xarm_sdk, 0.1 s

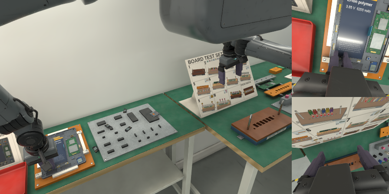R 238 -351 174, 1 -20 -98, -4 -98 20, 94. L 270 521 24, 26 0 -97, -1 -100 0, 15. Base. Camera -362 405 587, 78 -38 -49, -46 -89 -6
right.set_servo_cartesian([238.5, -350.6, 174.4, 168.2, -0.9, -2.2])
right.set_gripper_position(850)
left.set_servo_cartesian([269.7, 521.0, 24.5, -179.8, -15.2, -0.4])
left.set_gripper_position(134)
base.move(0.0, 0.0, 0.0)

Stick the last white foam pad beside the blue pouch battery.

right.set_servo_cartesian([238.3, -350.8, 174.5, 168.2, -0.9, -2.2])
left.set_servo_cartesian([269.8, 520.9, 26.5, -179.8, -15.2, -0.4])
base.move(0.1, 0.1, 0.0)
